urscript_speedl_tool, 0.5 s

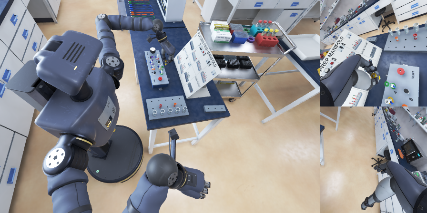R 144 553 38, 0 100 0, 98 0 -18, 96, tips 15 -12 123, 21 106 124, 4 106 125, -13 107 122, -28 104 102. L 107 683 763, 1 100 0, -82 1 57, 5, tips 15 -36 124, 24 -55 125, 6 -56 125, -10 -42 56, -22 -41 51. Base. Camera 1663, 8 86 51, 100 -9 0

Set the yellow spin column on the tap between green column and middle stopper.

speedl(in_tool([0.000, 0.000, 0.000, 0.00, 0.00, 0.00]), a=5) # right
rq_move(0) # right
set_thumb([0.000, 0.000, 0.000]) # right
set_index([0.000, 0.000, 0.000]) # right
set_middle([0.000, 0.000, 0.000]) # right
set_ring([0.000, 0.000, 0.000]) # right
set_little([0.000, 0.000, 0.000]) # right
speedl(in_tool([-0.057, 0.106, 0.069, -0.01, 0.00, 0.03]), a=5) # left
rq_move(255) # left
set_thumb([0.000, 0.000, 0.000]) # left
set_index([0.000, 0.000, 0.000]) # left
set_middle([0.000, 0.000, 0.000]) # left
set_ring([0.000, 0.000, 0.000]) # left
set_little([0.000, 0.000, 0.000]) # left
set_base([0.000, 0.000, 0.000])
